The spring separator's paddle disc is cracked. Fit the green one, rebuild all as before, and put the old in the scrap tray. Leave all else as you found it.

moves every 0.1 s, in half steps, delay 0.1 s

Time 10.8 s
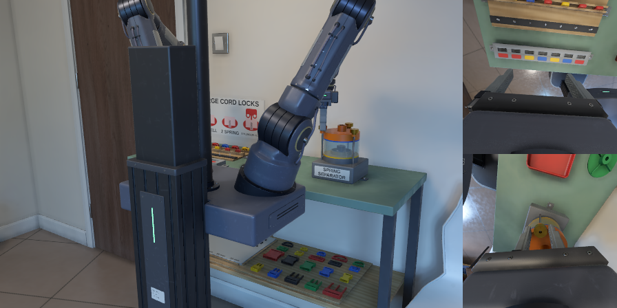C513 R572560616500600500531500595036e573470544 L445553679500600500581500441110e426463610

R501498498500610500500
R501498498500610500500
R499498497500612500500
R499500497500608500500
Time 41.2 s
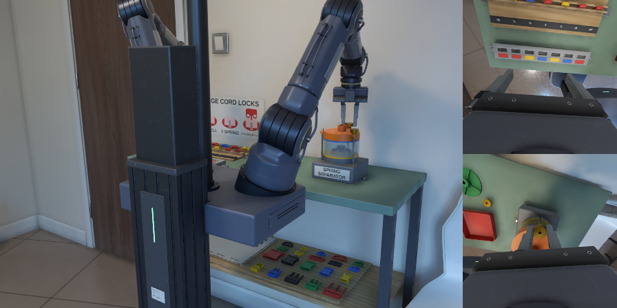C513 R596560628500600501600500490027e571473558 L445554679500600500581500441110e425463609

R499498491498388499500
R501498492498390499500
R501498492498390499500
R501498492498388499500
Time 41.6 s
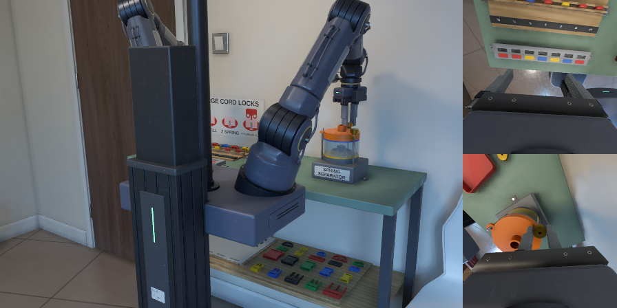C513 R596560627500600501580500560027e574474556 L445554679500600500581500441110e425463609

R503498493498390499500
R502498494498392499500
R502498494499390497500
R504498495501390498500
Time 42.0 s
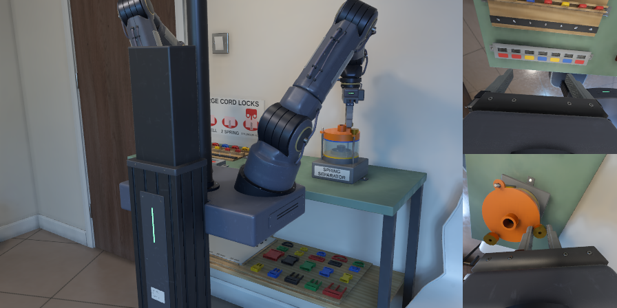C513 R596560627500600500509500600027e578477554 L445553679500600500581500441110e425463609

R504498495500392500500
R503498497500392500500
R503498497500400500510
R503498497500436500508
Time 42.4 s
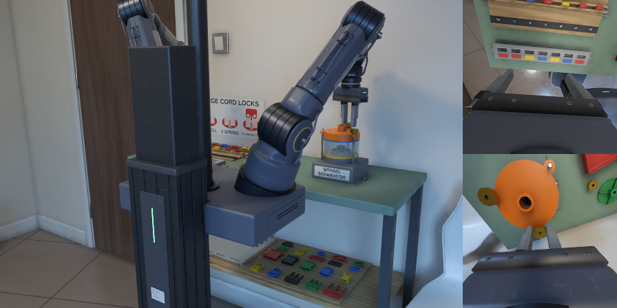C513 R596560627500600500432500573027e582479553 L445553679500600500581500441110e425463610

R501498498501476498500
hold
R501498498
hold
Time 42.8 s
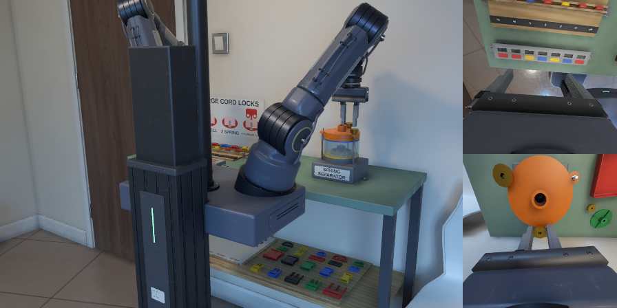C513 R596560627500600500414500551027e584480552 L445553679500600500581500441110e426463610

hold
hold
hold
R499498497500546500500
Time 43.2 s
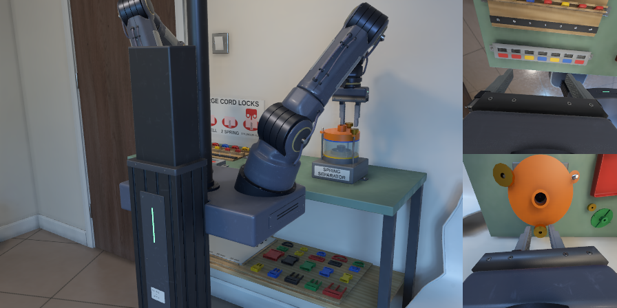C513 R596560627501600500414500551035e584480552 L445553679500600500581500441110e426463610

R499498497500592500500
R501498498500608500500
R501500498500612500500
R499500497500610500500
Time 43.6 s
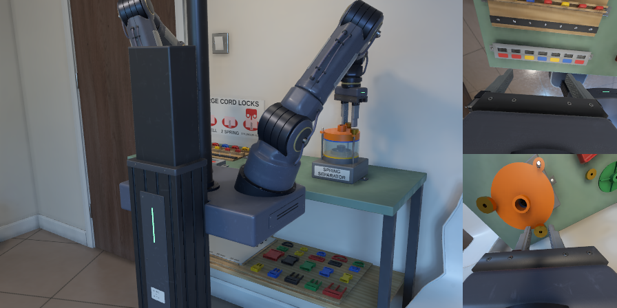C513 R597559627501600500463500593035e581478553 L445553679500600500581500441110e426463610

R498498499502608501500
R499498497502610501500
R499498497500612500500
R499498497500610500500
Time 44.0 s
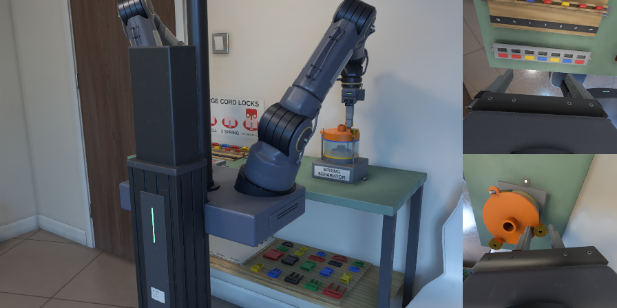C513 R596560627500600500545500589035e577476555 L445553679500600500581500441110e425463610

R501500498500610500500
R501500498500612500500
R498498499500610500500
R499498497500608500500
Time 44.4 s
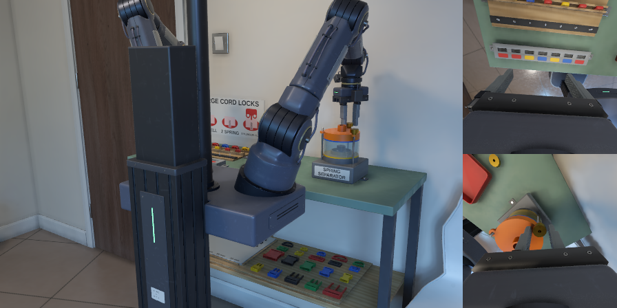C513 R596560627501600500599500516035e572473557 L445553679500600500581500441110e425463610

R499498497502608501500
R499500497502610501500
R499500497500610500500
R501500498500610500500
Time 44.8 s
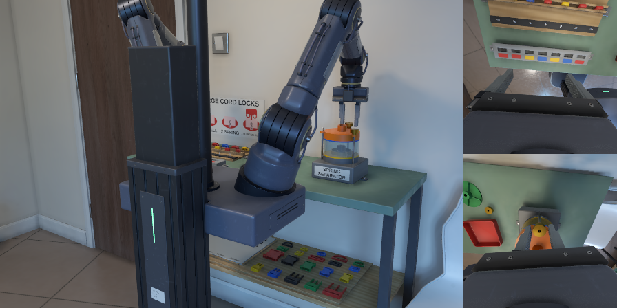C513 R596560627500600500585500447035e569472559 L445553679500600500581500441110e425463610

R500498500500610500500
R501498498500610500500
R499498497502610501500
R499498497502610501500
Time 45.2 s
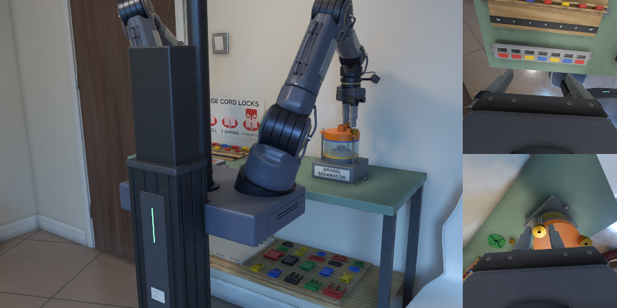C513 R597560627500600500517500401035e564471562 L445554679500600500581500441110e426463610

R499498497500610500500
R501500498500608500500
R501500498500610500487
R499498497500608500500
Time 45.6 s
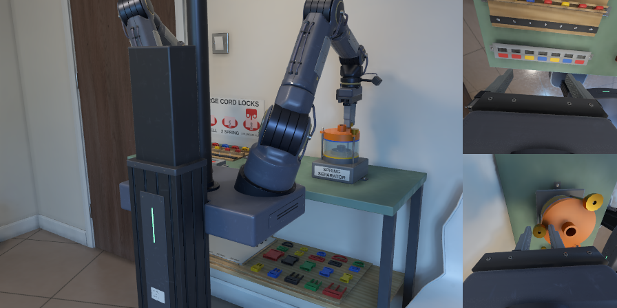C513 R597560627500600500430500428035e558470566 L445554679500600500581500441110e426463610

R499498497500596500500
R499500497500518500500
R499500497500434500500
R499500497500396500500
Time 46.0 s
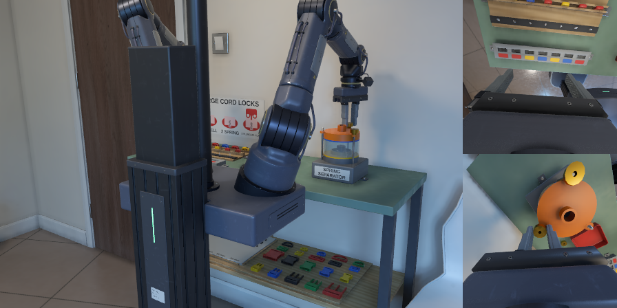C513 R597559627500600500414500448027e556470567 L445554679500600500581500441110e426463610

R499500497500390500492
R499500497500390500500
R497500497500388500500
R497500497500388500500
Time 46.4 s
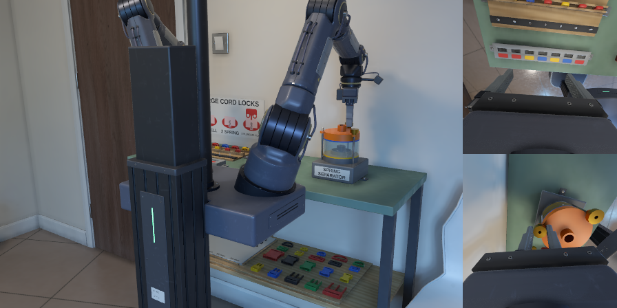C513 R597559627501600500481500402027e561470564 L445554679500600500581500441110e426463610

R498500495499392502500
R498500495499388502500
R498500495500388500500
R498500495500392500500
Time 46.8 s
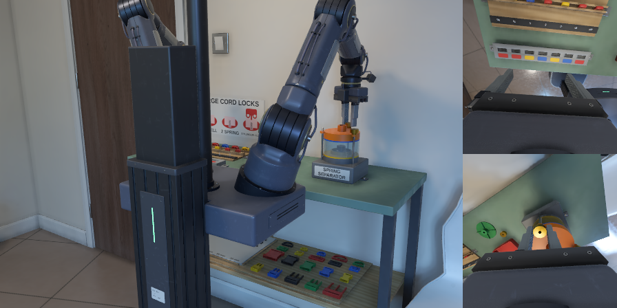C513 R597559627501600501568500426027e567471560 L445554679500600500581500441110e425463609

R498500495498388499500
R498500493498388499500
R498500493498390499500
R500500494498392499500
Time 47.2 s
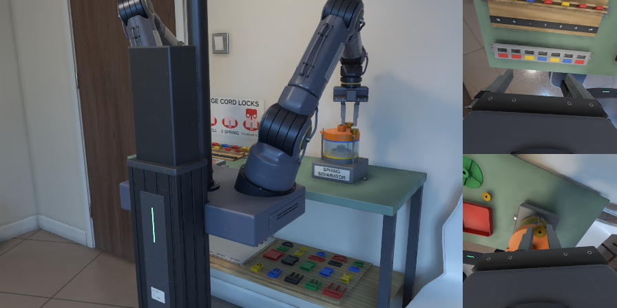C513 R596559627500600501600500491027e570472558 L445554679500600500581500441110e425463609

R500500494498390499500
R500500494498388499500
R500500494498390499500
R500500494498390499500
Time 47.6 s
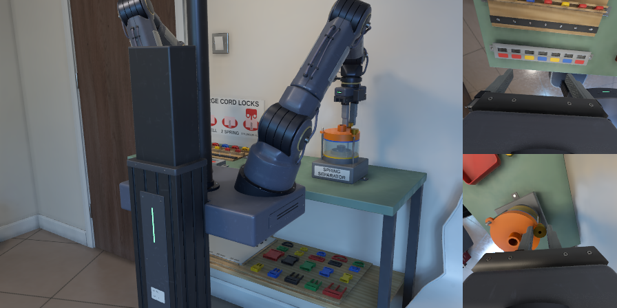C513 R596559627500600501573500568027e574474556 L445553679500600500581500441110e425463609

R500500494499390497500
R502500494499388497500
R502500494500388500500
R502500494500390500500
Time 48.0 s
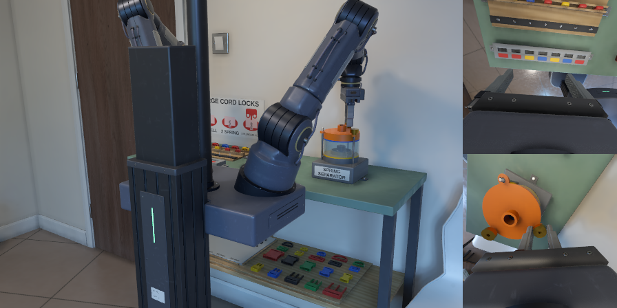C513 R596559627500600500499500600027e578476554 L445553679500600500581500441110e425463609

R501500496500388500500
R501500496500390500500
R501500496500396500510
R501500496500438500508
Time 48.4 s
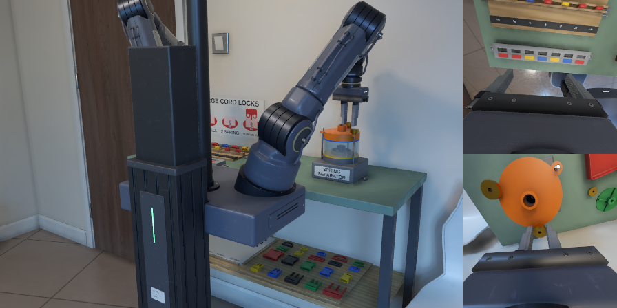C513 R596559627500600500425500567027e582479552 L445553679500600500581500441110e425463610

R501500496500476500500
hold
hold
hold
